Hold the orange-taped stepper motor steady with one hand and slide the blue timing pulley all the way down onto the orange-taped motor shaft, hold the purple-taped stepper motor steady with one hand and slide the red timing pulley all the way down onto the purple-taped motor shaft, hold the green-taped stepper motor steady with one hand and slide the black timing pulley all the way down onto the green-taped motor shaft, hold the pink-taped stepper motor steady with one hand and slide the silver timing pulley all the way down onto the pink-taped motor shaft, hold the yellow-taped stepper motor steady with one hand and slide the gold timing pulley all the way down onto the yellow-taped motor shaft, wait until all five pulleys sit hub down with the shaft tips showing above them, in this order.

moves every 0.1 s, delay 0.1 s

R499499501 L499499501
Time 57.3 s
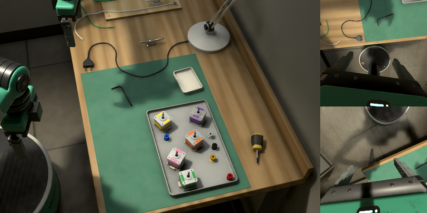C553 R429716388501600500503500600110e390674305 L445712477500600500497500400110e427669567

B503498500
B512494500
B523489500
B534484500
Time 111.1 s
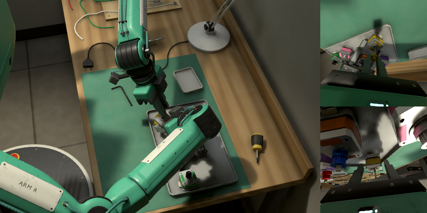C553 R511765434456574551424501435057e470724339 L510752436540591486533500595016e480678532

L499504500
hold
hold
R499499500500500500479
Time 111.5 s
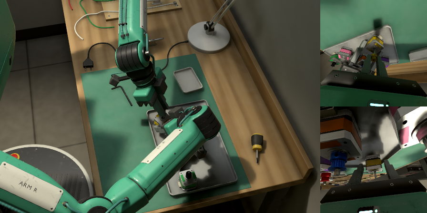C553 R511765435456574551424501435057e469724340 L510753436540591486533500595016e480679532

hold
hold
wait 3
L499500500
L500501501
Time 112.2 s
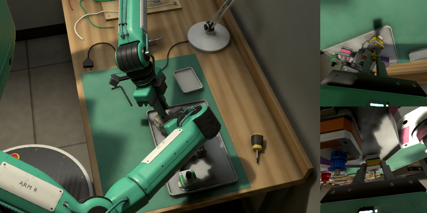C553 R511765435456574551424501435042e469724340 L510754436540591486533500595016e480679532

L500502501
L499503500
L498503500
L499503500
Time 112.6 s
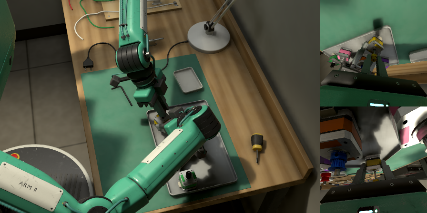C553 R511765435456574551424501435042e469724340 L510755436540591486533500595016e480680532

hold
L499500500
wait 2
L499503500
L499507500
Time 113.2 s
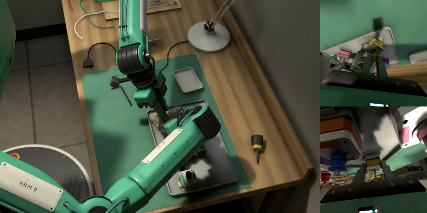C553 R511765435456574551424501435042e469724340 L510756436540591486533500595016e480681532

L499509500
L499508500
L499506500
L499504500
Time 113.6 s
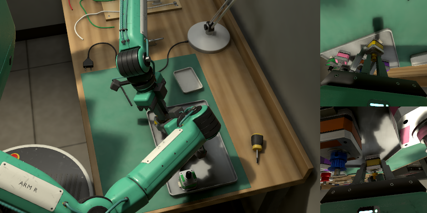C553 R511765435456574551424501435042e469724340 L510759436540591486533500595016e480683532

hold
hold
R499499499500500500515 L499501500500500500510
hold
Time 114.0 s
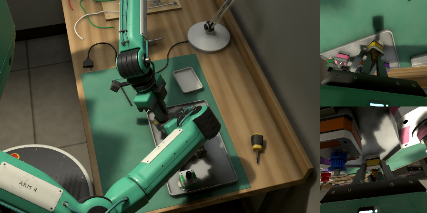C553 R511765435456574551424501435042e469724340 L510760436540590486533500595019e480683532

hold
hold
R499495500 L499497500
R500488499 L498495500
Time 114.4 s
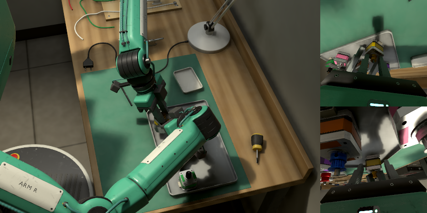C553 R511765435456574551424501435057e469724339 L510761436540591486533500595026e480684532

R500477497 L497491501
R501466496 L495485502
R498461489 L492480504
R493464479 L489476506
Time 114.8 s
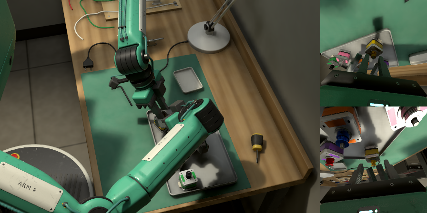C553 R512754433457574551424501435057e471720338 L509756437540590486533500594026e479682533

R486470467 L486474508
R481475458500500500500e485496462 L483473509
R477479452 L482473510
R476481450 L482474510
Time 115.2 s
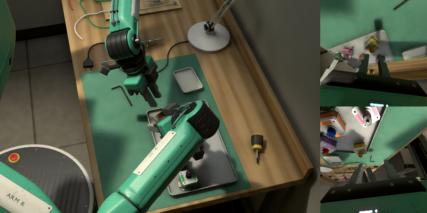C553 R504741416457574551424501435057e465716320 L502744441540590486533500594026e476674539

R477481451 L484476509e493483511
R478481453 L486480508
R481484460 L490486506
R486489472 L494491504
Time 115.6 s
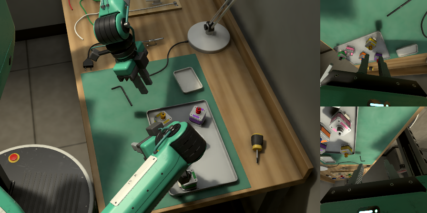C553 R495734396457574552424501435057e454712303 L496735445541590486533500595026e473668543

R491494484 L497495502
R496497494
hold
hold
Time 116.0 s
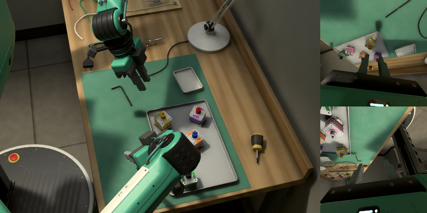C553 R493732392457574551424501435057e451711299 L496734445540590486533500595026e473668544

hold
hold
hold
hold
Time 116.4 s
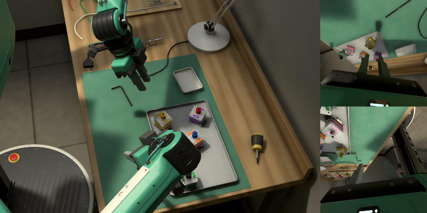C553 R493732392457574551424501435057e451711300 L496734445540590486533500595026e473668544

hold
hold
hold
hold
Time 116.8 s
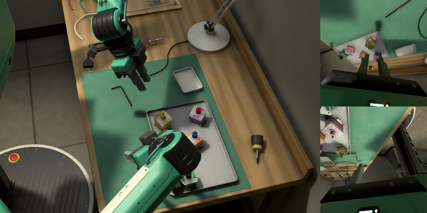C553 R493732392457574551424501435057e451711300 L496734445540590486533500595026e473668544

hold
hold
hold
hold
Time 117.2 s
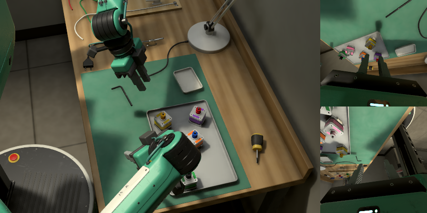C553 R493732392457574551424501435057e452711300 L496734445540590486533500595026e473668544

hold
hold
hold
hold
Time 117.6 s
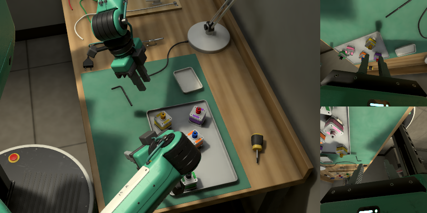C553 R493732392457574551424501435057e452711300 L496734445540590486533500595026e473668544

hold
hold
hold
hold
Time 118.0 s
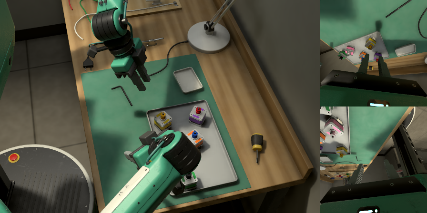C553 R493732392457574551424501435057e452711300 L496734445540590486533500595026e473668544

hold
hold
hold
hold
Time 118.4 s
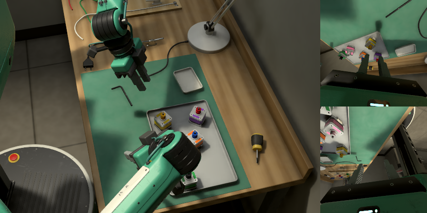C553 R493732392457574551424501435057e451711300 L496734445540590486533500595026e473668544

done
